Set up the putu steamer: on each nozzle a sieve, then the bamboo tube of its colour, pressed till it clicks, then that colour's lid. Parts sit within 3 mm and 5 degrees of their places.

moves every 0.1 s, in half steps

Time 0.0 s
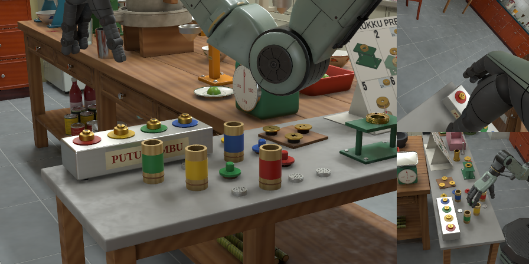C518 R452554548500600500424500565115t519487648i527625649m505626650r484626645e535549495

hold
Rm500498500
Ri497500500m500477498r500488501
Ri495500500m501448482r500451492
Ri493500499m502437455r502431465
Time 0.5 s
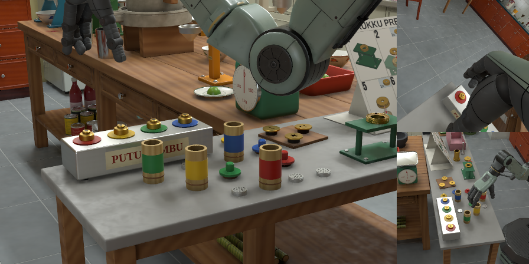C518 R452554548500600500424500565111t519487648i525625649m505609649r484616646e535549495

Rm502456451r503443438
Rm502482467r504475447
Rm501496487
Rm500499493r500500492
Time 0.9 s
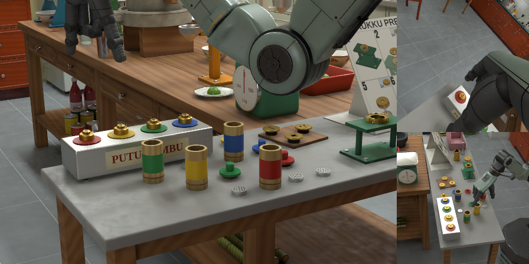C518 R452554548500600500424500565081t520487647i520621650m508552595r487548582e535549495

Ri500501500m500500494
R506504500t500503501i500497500
R514510501t500507501i500493500
R528520504500502500500t500510501i500491500
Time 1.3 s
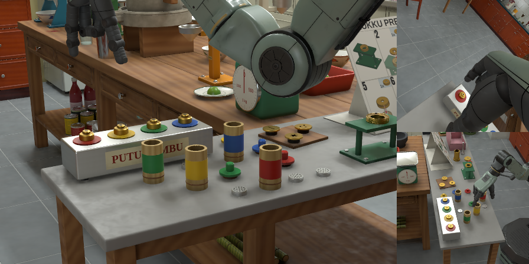C518 R454555548500600500424500565075t520490648i520616650m508553590r487548580e537550495

R546530507502504498500t500510500i500491500
R562542508502506498500t500510500i500491500
R574552509502508496500t500510500i500490498
R582558509502508496500t500510500i500489492
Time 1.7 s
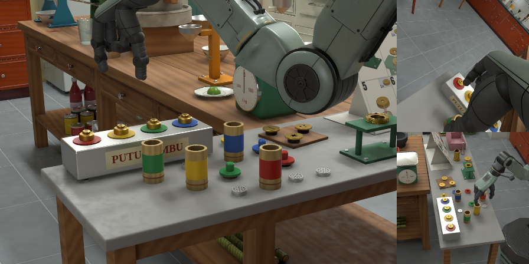C518 R467564550502600501427500568055t520504649i520603649m508553590r487548580e547557491

R584558510504508496500t500510495i501490487
R584558510504510494500t500511488i502491484
R582558509504512494500t501509484i502492489
R582560509504512494500t502507486i501497495
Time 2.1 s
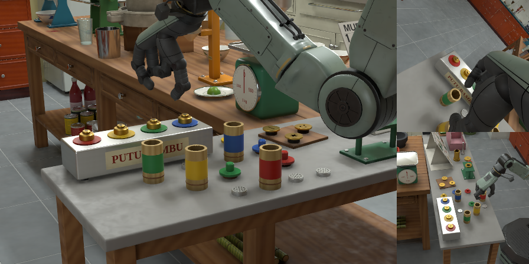C518 R485577553505600504432500573033t521519637i522589632m508553590r487548580e562564483

R582560509504512494500t501505491i500497498
R580560509504512494500t501505496
R582560509505512492500i500498500
R580562509504510494500t500502500
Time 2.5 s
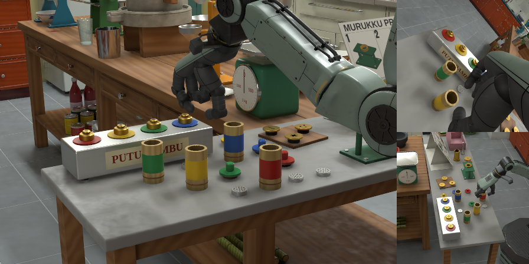C518 R504591555509599507439500579025t522525629i522586630m508553590r487548580e575568473

R576564507504510494500t499499501i500499500
R566572504504510494500t500501500
R548584499504510496500
R528586496502508496500
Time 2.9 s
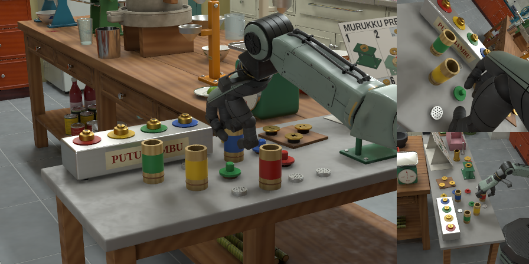C518 R518607556513599508445500584024t522526629i522585630m508553590r487548580e584569464

R512576495502504496500i500501500
R502558496502502498500
R500538496502502500500
R500518498
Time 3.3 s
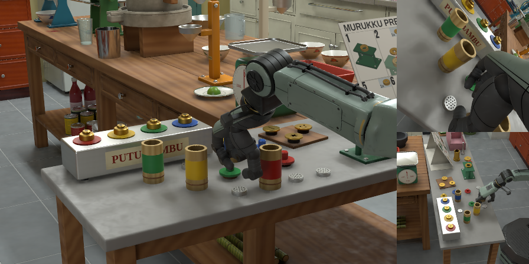C518 R520620556515598509447500585024t522527629i522586630m508553590r487548580e586569461

R500506500
hold
hold
R500508500
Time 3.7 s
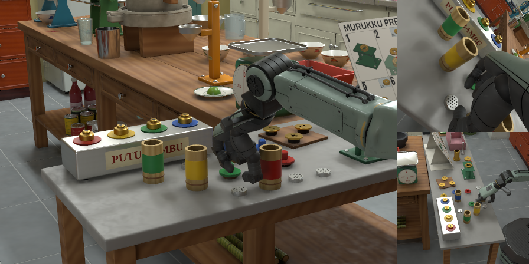C518 R520621556515598509447500585024t522527629i522586630m508553590r487548580e586569461

R500518498
R502526498
R500530500
R500526500
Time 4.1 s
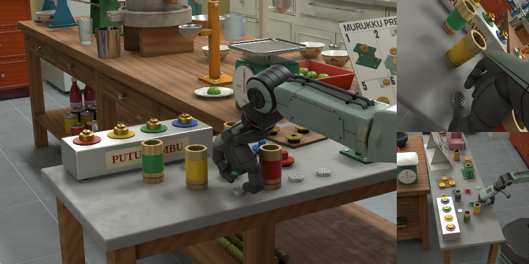C518 R520627555515598509448500585024t522527629i522586630m508553590r487548580e587569461

R500518500
hold
R500502500
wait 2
Rt500502500i500498500
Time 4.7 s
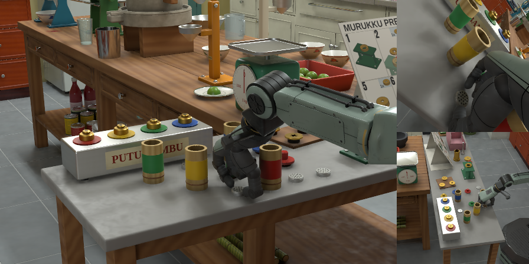C518 R520629555515598509448500585024t522527629i522586630m508553590r487548580e587569461

Rt500505500i500495500
hold
Ri500495500
Ri500495500
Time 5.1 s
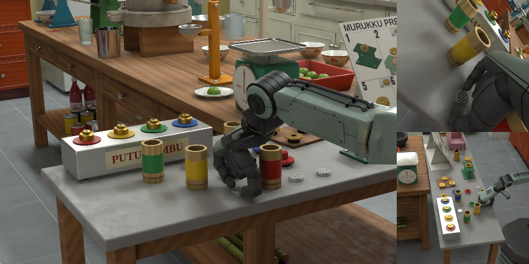C518 R520629555515598509448500585016t522531629i523580630m508552589r487548580e587569461

Rt500501500i500495500
Rt500502500i500495500
Rt500499500i500499500
Rt500502499i500498499m500500499r500500499
Rm500500497r500500497
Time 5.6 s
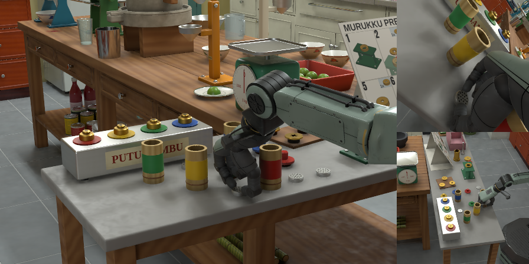C518 R520629555515598509448500585014t522532629i523577630m508552589r487548579e587569461

Rt501504499i501496499m500500496r500500496
R500494500m500500496r500500496
R500486500m500500496
R500474500t500504498i501495498m500500497r500501498
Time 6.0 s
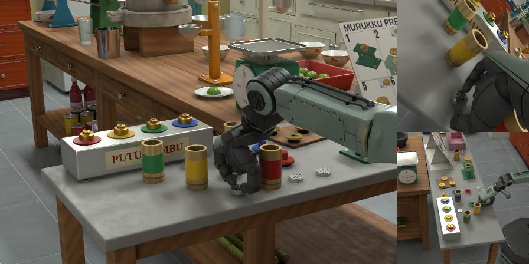C518 R520626555515598509448500585012t523533629i524576631m508553583r487548575e587569461

R500462502t500505498i501494498m500500497r500501497
R499444512498500500500t500505498m500500497
R494430526498500502500t500506498i501493497m500500497r500501497
R481424543498500502500i501492496m500501497r500501497
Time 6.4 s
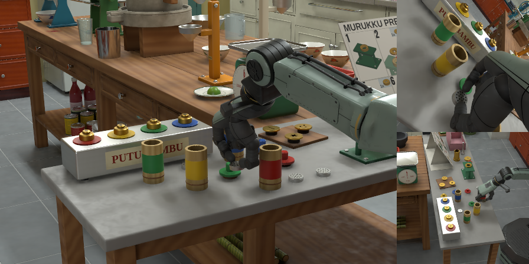C518 R519613559513599509448500585012t523534629i524576631m508553580r487550571e585569463

R466426558498498504500
R448438565496498504500m500501497r500501498
R430454562496500504500
R416468559498500506500t500507497r499501498
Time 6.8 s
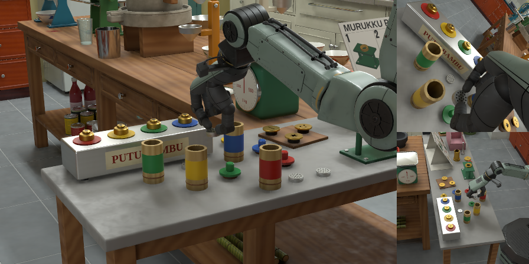C518 R506601573510599506447501585012t523534629i523576631m508554576r487551569e573567479

R412480556498498506500
R410488556498498506500
R408492554497500508500
R406496554497500508500
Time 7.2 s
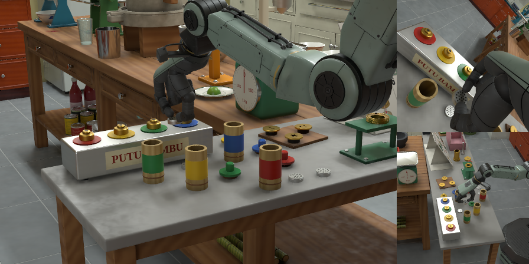C518 R486599585506600503446501584012t523534629i523576631m508554576r486551567e558560494

R406498554497498508500
R411498550497498508500
R415500548
R423506543500500506500
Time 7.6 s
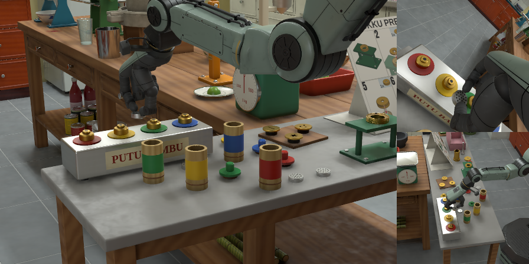C518 R466598596503600500445501584012t523534629i523576631m508554576r486551567e544548508

R431512538500500506500
R454516525500500506500
R477518513
R494516504
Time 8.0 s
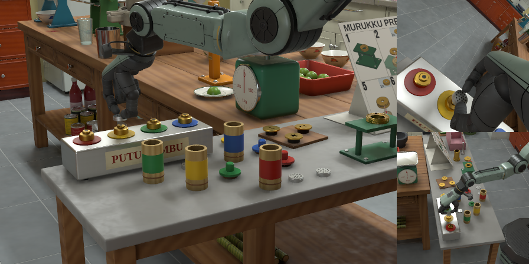C518 R457601600501600499445501584012t523534629i523576631m508554576r486551567e536538515

hold
R500500500
hold
hold
R502504500506500498500
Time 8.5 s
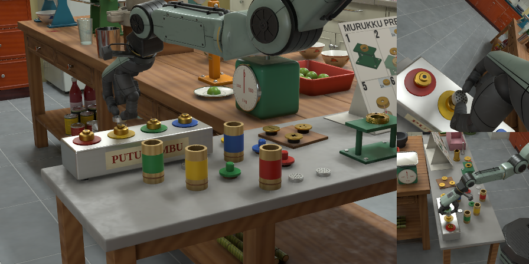C518 R457602600500600500445500584012t523534629i523576631m508554576r486551567e536538515

R502508498510500497500
R500512498508500497500
R500514500
R500514500
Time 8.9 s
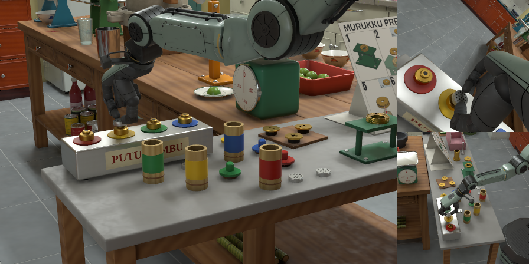C518 R457605601502600505445497584012t523534629i523576631m508554576r486551567e536540513

R500512500
hold
hold
Rt500506497i501493497
R500498500t500502499i501497499
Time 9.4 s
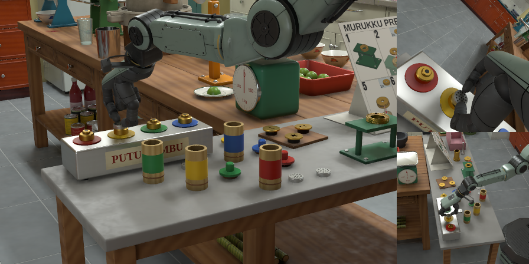C518 R457606601502600505445497584012t523534629i523576631m508554576r486551567e536539513

Rt500499500i500501500
hold
Rt500499500
Rt500497500i499504500m500499504r500499503
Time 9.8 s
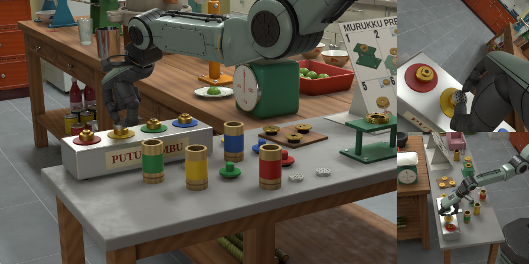C518 R457606601502600505445497584014t523533629i523577631m508554576r486551567e536540513

Rt500494500i499507499m500499508r500499506
Rt500492500i499509500m500498509r501499506
Rt499492501i499509500m500500507r501499507
Rt499496500m500500505r500499506
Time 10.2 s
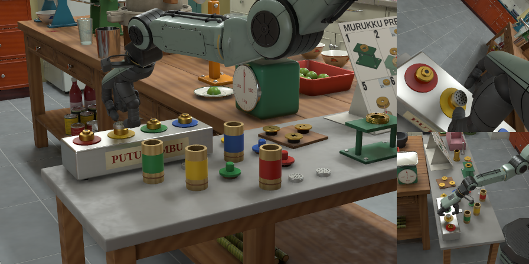C518 R457606601502600505445497584028t522523630i522588631m508552587r487549576e536539513

Rr500499505
R500498500t500500499m500500502
R500488500
R504478498
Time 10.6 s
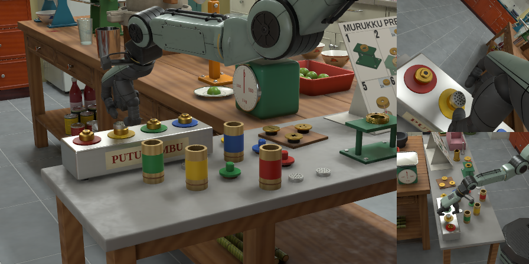C518 R457604601502600505445496584029t522523629i522590631m508552589r487549580e536540513

R514472495
R531472492498498500500
R557484488
R581496485498498502500
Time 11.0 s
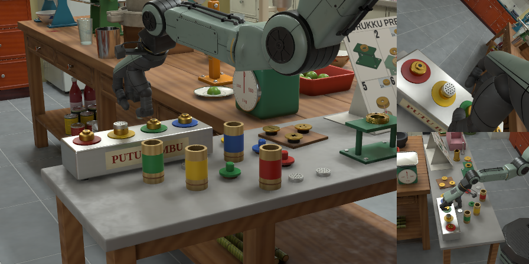C518 R466599598501600505444497583029t522523629i522590631m508552589r487549580e542545510

R596502480496498504500
R602502479496498504500
R606504477496498502500
R606508477496498502500
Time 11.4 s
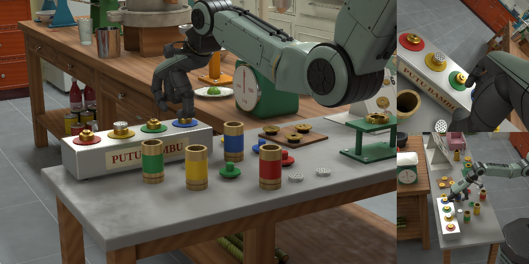C518 R489600594498600503443497582029t522523629i522590631m508552589r487549580e557556501

R604508477494496502500
R606508477494496502500
R606508479496498502500
R606510477496498502500
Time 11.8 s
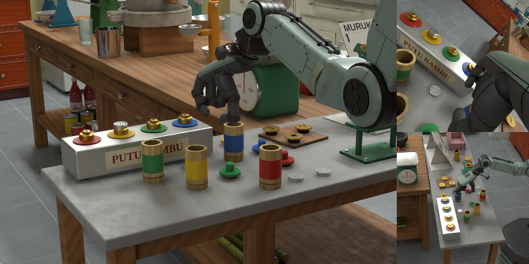C518 R512601589496600500441498581029t522523629i522590631m508552589r487549580e570563492

R604510475494498502500
R602514473494498502500
R600524471496498502500
R595534464496498502500
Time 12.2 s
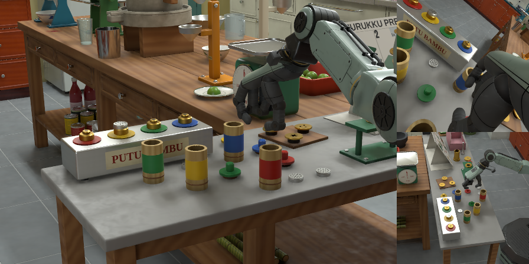C518 R534605582494600497440499580029t522523629i522590631m508552589r487549580e580566483

R585544457496498502500
R573552457496496502500
R555556462496498502500
R536552470
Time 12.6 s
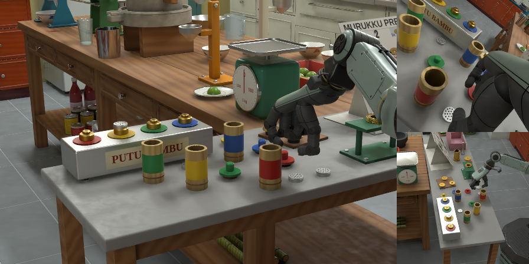C518 R548616573492599494439499579029t522523629i522590631m508552589r487549580e584568472

R519540481498500500500
R509526493
R502512498
hold
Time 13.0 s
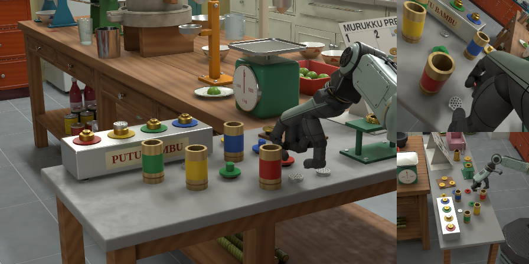C518 R550621572492599493438500579029t522523629i522590631m508552589r487549580e585569469

hold
R500514500
R500530500t500504500i500496500
R500534500
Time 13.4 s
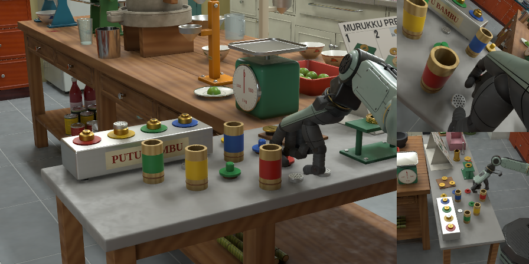C518 R550625571492599493438500579028t522524629i522589631m508552589r487549580e585569469

R500526500i500496500
R500516500t500504500i501495500
R500510500i501495500
Rt500503500i500495500
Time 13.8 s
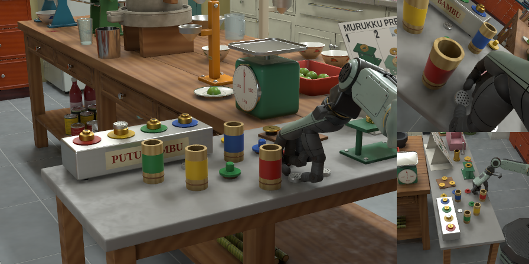C518 R550629572492599493439500579019t522529629i523582631m508552589r487549580e585569469

Rt500503500i500495500
Ri500495500
Rt500503500i500495500
Rt500503500i500498500
Rt500500499i500498499
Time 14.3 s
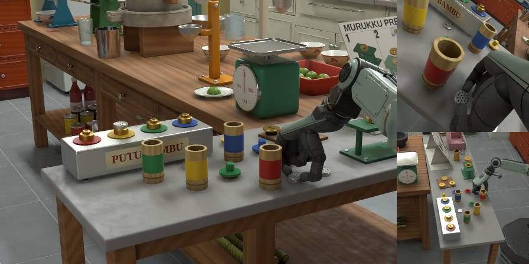C518 R550629572492599493438500579013t522532629i523577631m508552589r487549580e585569469

Rt501502498i501496498m500500498r500500498
R500494500m500500496r500500496
R500486500t500503499
R500476502t500504499i501495498m500500496r500500497
